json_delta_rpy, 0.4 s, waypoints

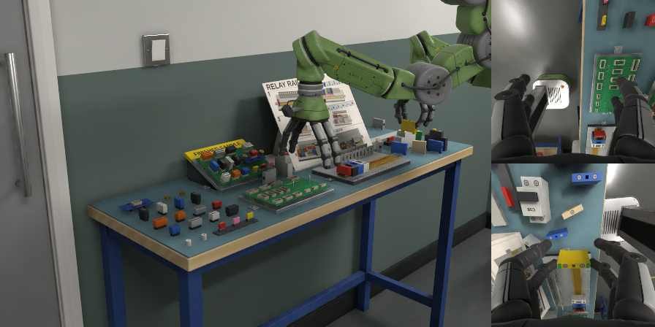R 392 -152 126, 1 7 -100, -100 6 0, 64, tips 18 -40 147, 18 40 147, -18 33 147, -18 -32 147. L 279 518 164, 0 0 -100, 100 -4 0, 126, tips 18 74 147, 18 -74 147, -18 -74 147, -18 74 147. Base. Camera -570 1529 545, 70 -66 -29, -69 -73 -1

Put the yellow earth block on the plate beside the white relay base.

{"right": {"position": {"x": 5.9, "y": 108.4, "z": -1.0}, "rotation": {"roll": 0.6, "pitch": -0.4, "yaw": 1.4}, "thumb": {"thumb_x": 0.0, "thumb_y": -0.1, "thumb_z": 0.0}, "index": {"index_x": 0.0, "index_y": 0.3, "index_z": 0.0}, "middle": {"middle_x": 0.0, "middle_y": -13.7, "middle_z": -2.8}, "ring": {"ring_x": 0.0, "ring_y": 12.4, "ring_z": -2.8}}, "left": {"position": {"x": 0.1, "y": 0.2, "z": -0.2}, "rotation": {"roll": -0.1, "pitch": 0.0, "yaw": 0.0}}, "base": {"forward": 0.0, "left": 0.1, "turn_left": 0.0}}
